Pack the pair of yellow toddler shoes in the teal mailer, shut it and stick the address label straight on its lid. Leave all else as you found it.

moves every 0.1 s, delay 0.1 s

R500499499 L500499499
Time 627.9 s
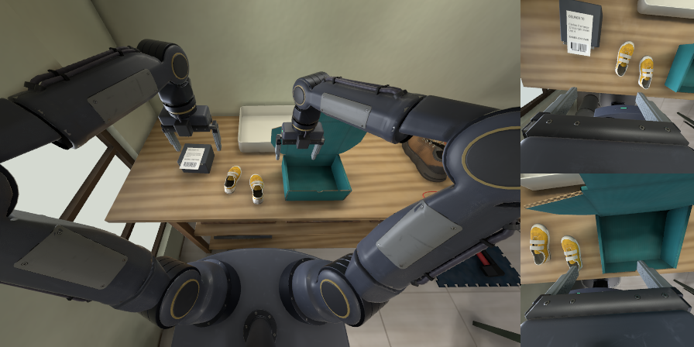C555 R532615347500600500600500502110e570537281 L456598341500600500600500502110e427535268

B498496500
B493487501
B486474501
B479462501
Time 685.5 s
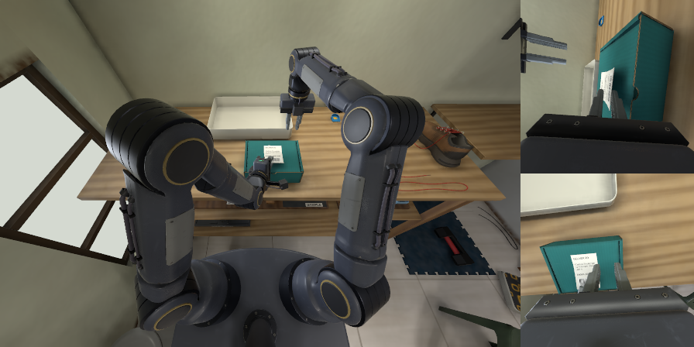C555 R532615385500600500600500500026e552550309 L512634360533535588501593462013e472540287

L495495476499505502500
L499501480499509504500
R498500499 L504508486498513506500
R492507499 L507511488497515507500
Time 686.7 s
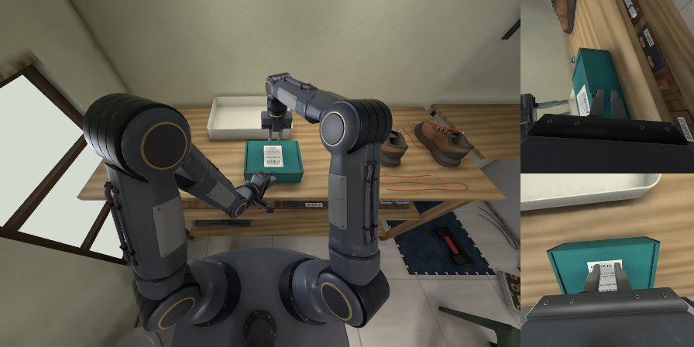C555 R516633384500600500600500501026e544554313 L515646345557550565467587462013e464542293

R499514499
R500509498
R500502499
R500500499
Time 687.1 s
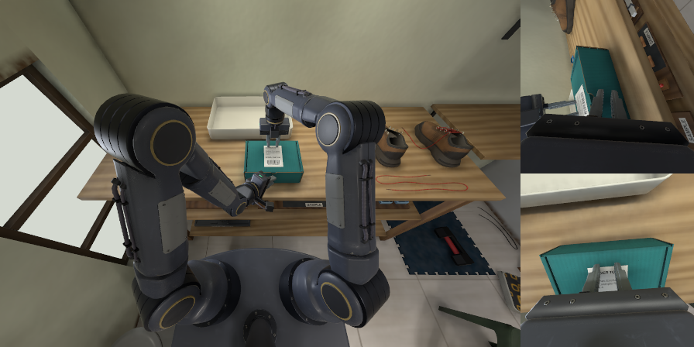C555 R515639384500600501600500501026e543556315 L515647346557550565467587462013e465542295

hold
hold
R500501499
R500502498
R500503491
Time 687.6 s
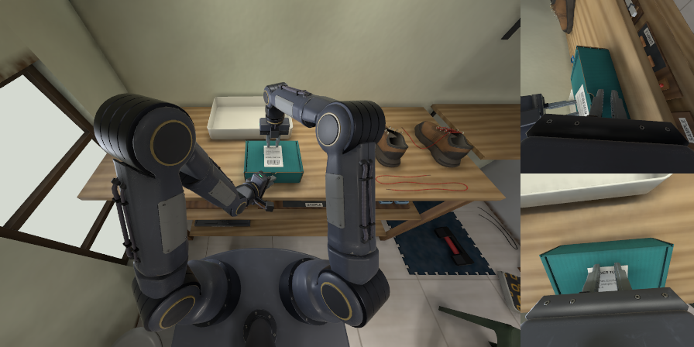C555 R515639384500600501600500501026e543556315 L515647346557550565467587462013e465542295

R500503483
R500503476
R500503475
R500503474
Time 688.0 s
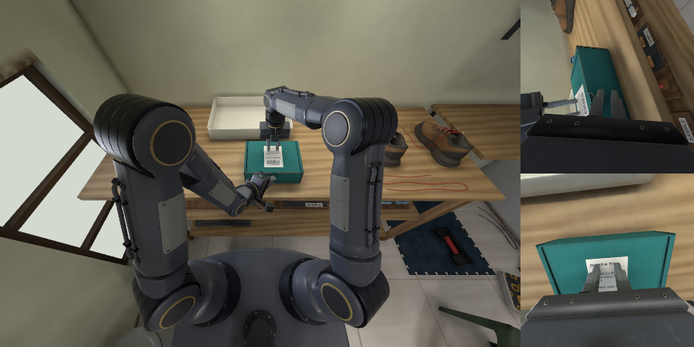C555 R515639378500600502600500501026e544552311 L515647346557550565467587462013e465542295

R501503475
R501503476
R500503476
R500502476498500500500
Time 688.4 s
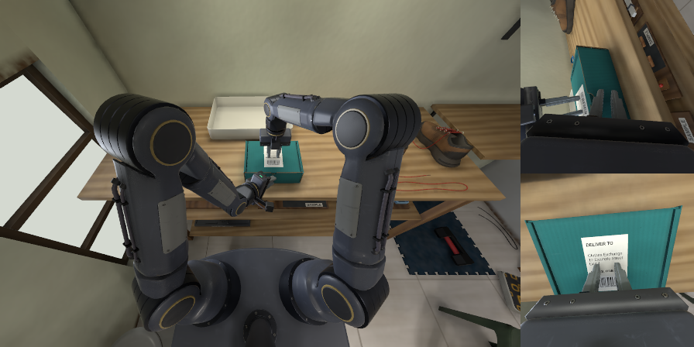C555 R515639369500600502600500501026e546547305 L515647346557550565467587462013e465542295

R501502476
R501502477
R500502481
R500502487
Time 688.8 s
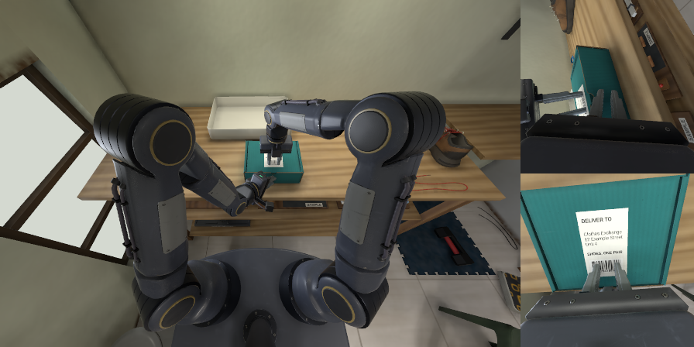C555 R515639360500600501600500501026e548543300 L515647346557550565467587462013e465542295

hold
hold
hold
R500491498 L498494490500500500503
R501479499499500500510 L492488481500500500525
